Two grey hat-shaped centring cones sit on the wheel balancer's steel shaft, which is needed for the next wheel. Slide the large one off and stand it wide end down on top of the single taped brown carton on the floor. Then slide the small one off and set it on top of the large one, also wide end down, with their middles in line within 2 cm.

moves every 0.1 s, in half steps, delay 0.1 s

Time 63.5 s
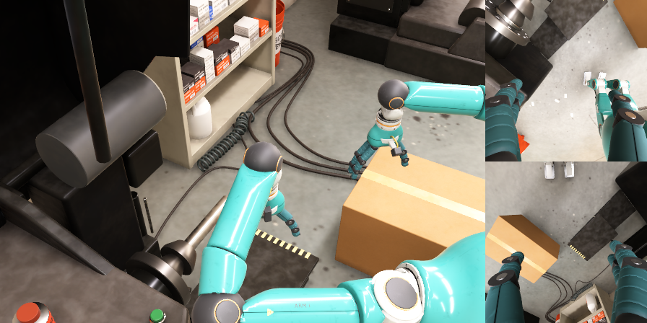C544 R583750500500600500403500478126t500425646i512574647m488574647e657702492 L505736430500600500598500522126t500575645i512426647m488426647e485701361

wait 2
L499502502
L500504504
L499506506501502498500
L499508506
L500512509501502498500e495510504
L500514513502504496500e494514511
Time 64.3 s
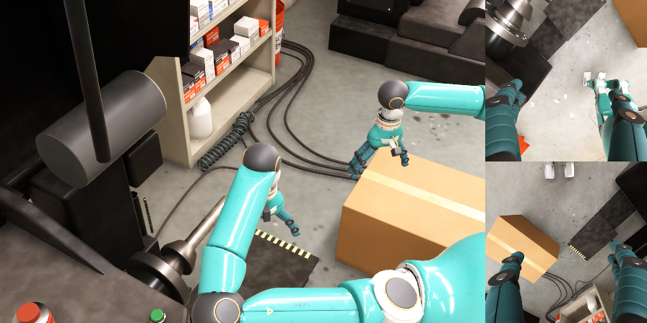C544 R583750500500600500403500478126t500425646i512574647m488574647e657702492 L505737431501600500598499521126t500575645i512426647m488426647e485702362

L496516516504506497500e496510507
L496518516503506499500e496510507
L500520518504504497500e496510507
L498524521504506497500e496510512
L497526523504508497500e495512513
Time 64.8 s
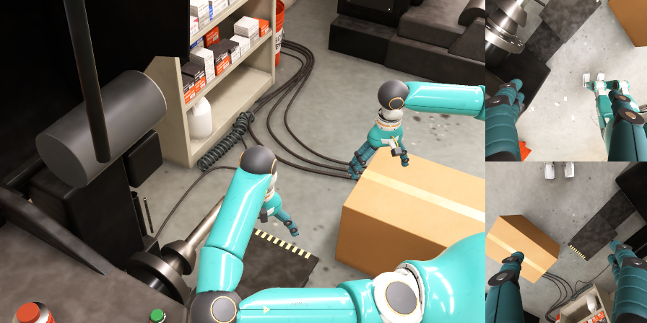C544 R584750500500600500403500478126t500425646i512574647m488574647e657702492 L505743436504600503599496516126t500575645i512426647m488426647e484705365

L498526526504508497500e494512515
L498526526504508497500e495510513
L497530528503508499500e495510518
L497532528503508499500e495512518
L496532529504510500500e496510516
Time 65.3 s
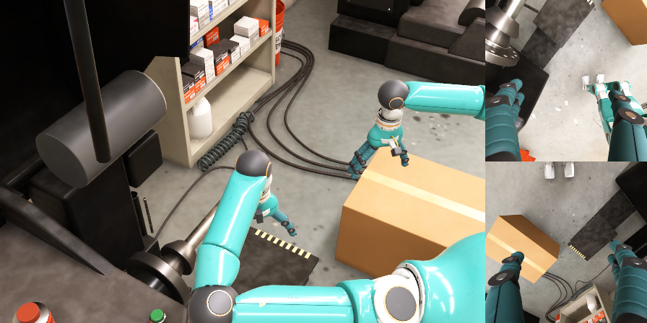C544 R584750500500600500403500478126t500425646i512574647m488574647e657702492 L504750442506600505599493509126t500575645i512426647m488426647e483707369

L496532529504510500500e496510516
L493532530505510503500e496508516
L493534530505512503500e497506519
L490534531505512503500e497506519
L489534530504512505500e498506521
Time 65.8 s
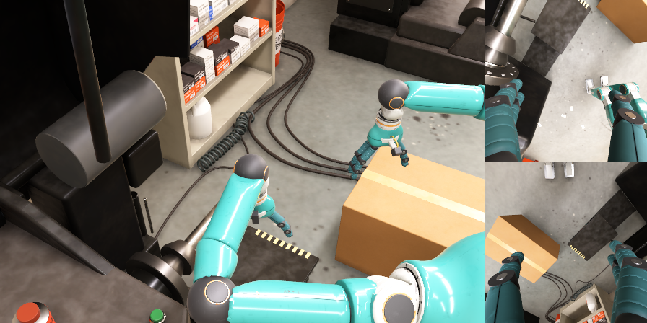C544 R583750500500600500403500478126t500425646i512574647m488574647e657702492 L502760452506600508600495497126t500575645i512426647m488426647e481709375

L487534529503512506500e499500520
L485532528503512506500e498502517
L483530527505512507500e499502515
L480530525504512509500e499500515
L477530522504512509500e500498513
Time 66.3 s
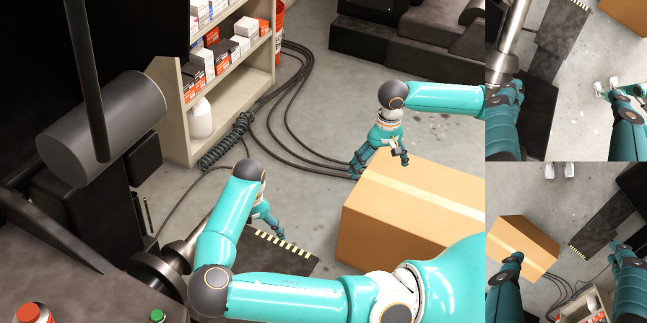C544 R583750500500600500403500478126t500425646i512574647m488574647e657702492 L498769459501599511599501486126t500575645i512426647m488426647e481709380

L474528523504512509500e500498513
L472528519503512511500e501496512
L468522517505512512500e502490508
L467522514502510513500e501492507
L464520513502510513500e501494507
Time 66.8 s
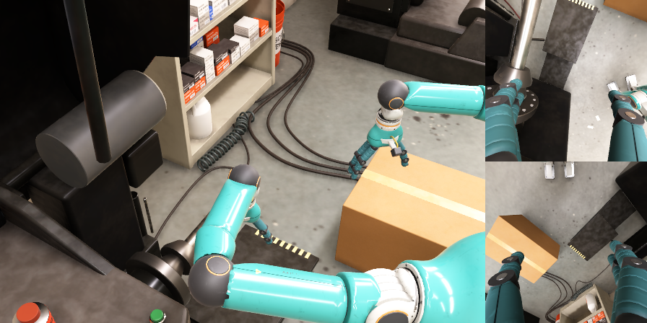C544 R583750500500600500403500478126t500425646i512574647m488574647e657702492 L490775465493599515596510475126t500575645i512426647m488426647e482707383

L461516513504510514500e502492505
L459518505502510513500e503488504
L460514504502510513500e504488502
L459512501501508512500e502488501
L458512498501508512500
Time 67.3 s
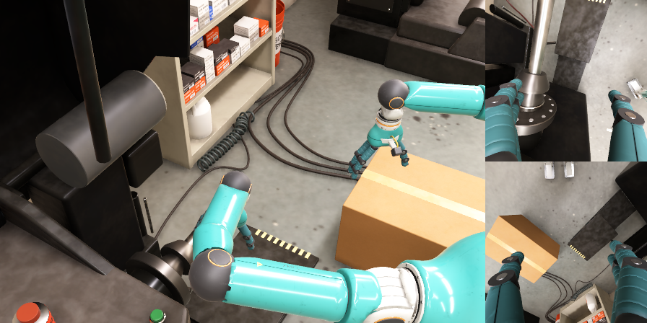C544 R583750500500600500403500478126t500425646i512574647m488574647e657702492 L479780467483597518592522467126t500575645i512426647m488426647e482705384

L458506498502508513500
L460512490501508512500
L461508493501508512500
L462506491500506509500e501496494
L464506490500506509500
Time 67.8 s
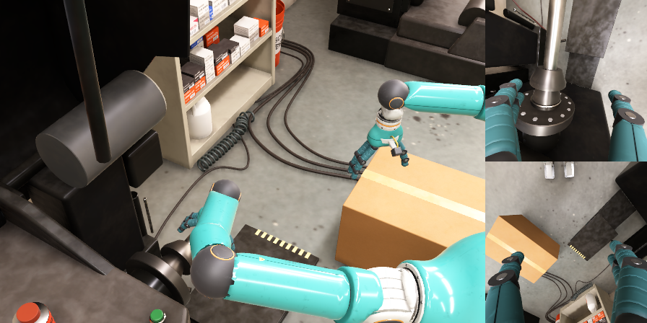C544 R584750500500600500403500478126t500425646i512574647m488574647e657702492 L467783465473594520585533459126t500575645i512426647m488426647e483702384

L464504490500506509500
L466506487498504508500
L471506487499504506500
L474504489501504507500e500498491
L478504491502504505500e498502490
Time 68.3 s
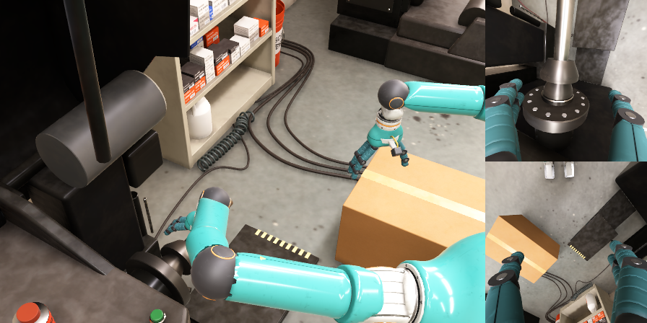C544 R583750500500600500403500478126t500425646i512574647m488574647e657702492 L458784463468592521581538455126t500575645i512426647m488426647e484700382

L480504491500504504500
L481504488498502504500
L487504491498502504500
L489502494
L491502495501502503500
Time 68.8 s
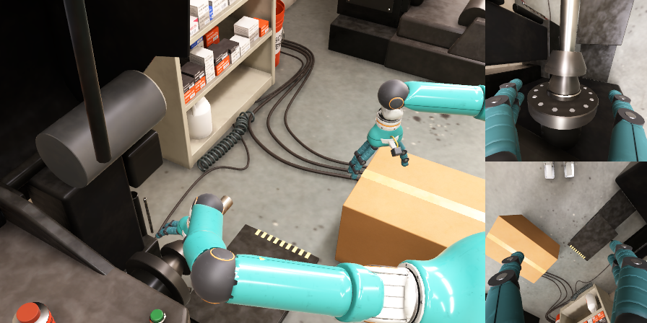C544 R583750500500600500403500478126t500425646i512574647m488574647e657702492 L453785460465591522578541453126t500575645i512426647m488426647e484700381

L495500497
L498500499
hold
hold
L491518500t500497500i500503500m500503500
L484538501t500489500i500511500m500511500
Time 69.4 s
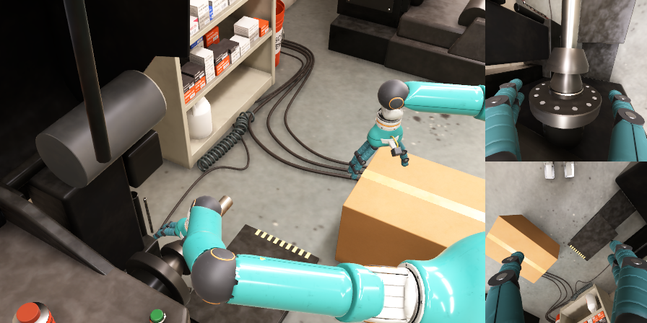C544 R583750500500600500403500478126t500425646i512574647m488574647e657702492 L452785459464591523577542452126t500575645i512426647m488426647e484699380

L477552501t500494502i500505502m500505502
L475556505t500499500i500501500m500501500
L475558509499500502500t500499499i500503499m500503499
L476558510t500494499i500507499m500507499
L479548509500500500500t500495500i500501500m500501500
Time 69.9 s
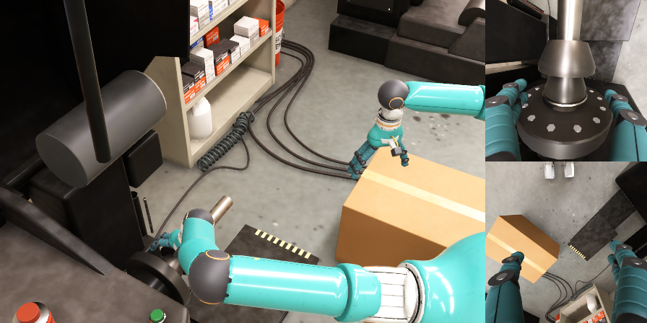C544 R583750500500600500403500478126t500425646i512574647m488574647e657702492 L446799461464591522577542452118t500568646i512433647m488433647e481708385

L485538508t500489502i500507502m500507502
L489530508t500498500i500504500m500504500
L492524507i500502499m500502499e499514515
L494512503t500501499i500501499m500501499
L497502501t500496500i500502500m500502500
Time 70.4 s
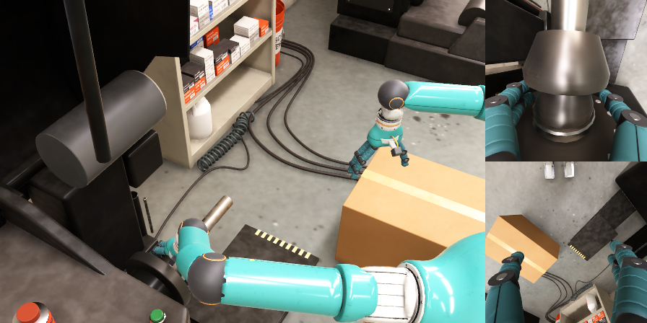C544 R583750500500600500403500478126t500425646i512574647m488574647e657702492 L442810463464591522577542452102t500560646i512441647m488441647e480715390

Lt500485501i500511501m500511501
Lt500497499i500504499m500504499
Lt500500499i500502499m500502499
Lt500503499i500503499m500497499
Lt500499500i500505500m500498500
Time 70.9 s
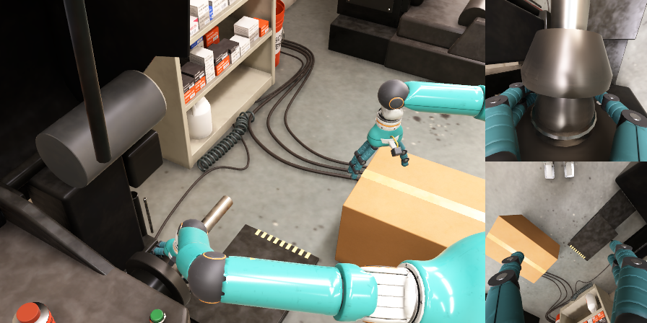C544 R583750500500600500403500478126t500425646i512574647m488574647e657702492 L441810463464591522577542452091t500554646i512447647m488446647e480715390

Lt500497500i500505500
Lt500495500i500505500
Li500505500
Li500505500
Lt500498500i500505500
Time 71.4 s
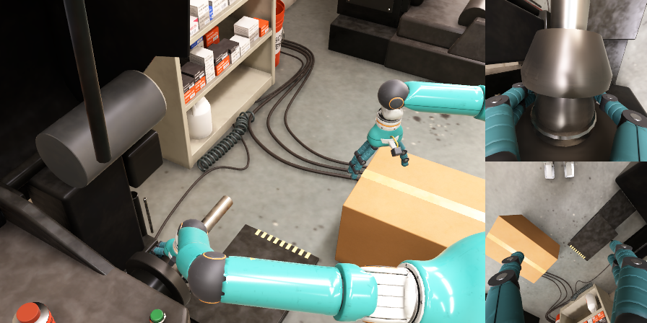C544 R583750500500600500403500478126t500425646i512574647m488574647e657702492 L441810463464591522577542452084t500550646i512454647m488444647e480715390

Lt500498500i500505500
Lt500498500i500505500
Lt500497500i500505500
Li500501500
Lt500497500i500499500
hold
Lt500498500
Lt500498500
hold
Lt500498500
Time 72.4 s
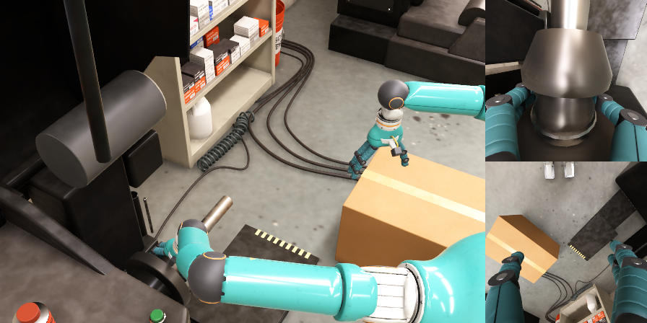C544 R583750500500600500403500478126t500425646i512574647m488574647e657702492 L441810463464591522577542452075t500543646i512458647m488444647e480715390

Lt500496500
Lt500496500
Lt500496500
Lt500496500
Lt500496500
Li500503500m500503500
Lt500488498i500511499m500511501
Lt500479495i500518498m500518501
Lt500476493i500520497m500518500
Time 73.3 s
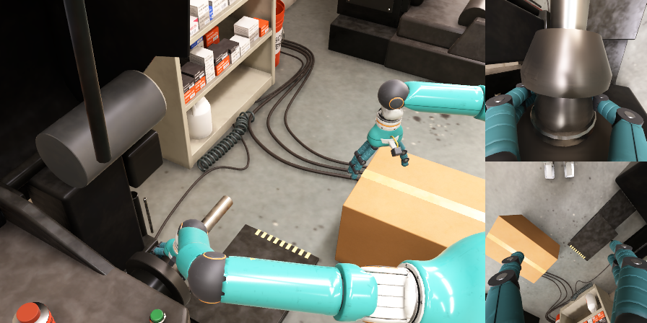C544 R583750500500600500403500478126t500425646i512574647m488574647e657702492 L441810463464591522577542452068t500538646i512459647m488447647e480715390

Lt500474493i500521496m500519499
Lm500519499
hold
hold
L506498510
L514496521
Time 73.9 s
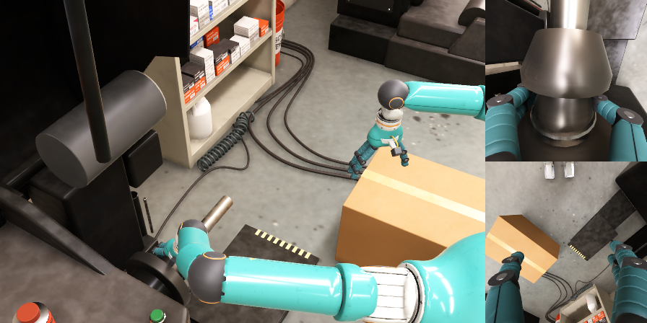C544 R583750500500600500403500478126t500425646i512574647m488574647e657702492 L441810463464591522577542452065t500536645i512460646m488449647e480715390

L521496534
L528496546
L535496557
L543496568
L548496575
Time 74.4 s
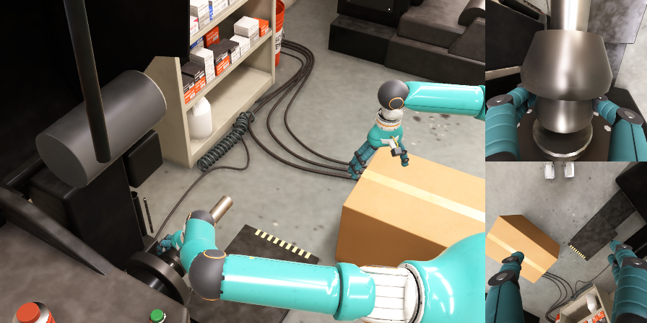C544 R583750499500600500403500478126t500425646i512574647m488574647e657702492 L447810473464591521577542452065t500537645i512460646m488449647e480720396

L547496577
L548496575
L548496575
L550496576
L547496574
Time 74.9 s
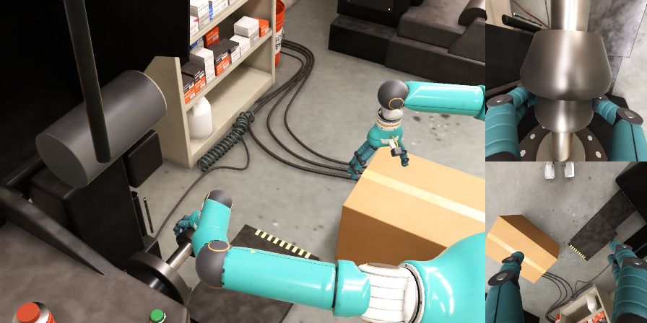C544 R583750499500600500403500478126t500425646i512574647m488574647e657702492 L457810488463591521577542452065t500537645i512460646m488449647e481727406

L546496572
L542496565
L536496555
L529496543
L525496538
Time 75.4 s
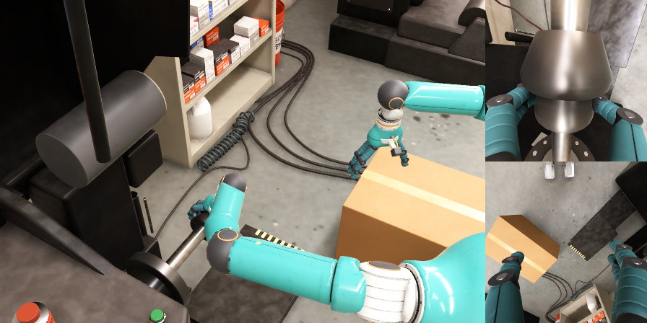C544 R583750500500600500403500478126t500425646i512574647m488574647e657702492 L465810502463591521577542452065t500537645i512460646m488449647e486733419

L526496536
L524496535
L522496532
hold
hold
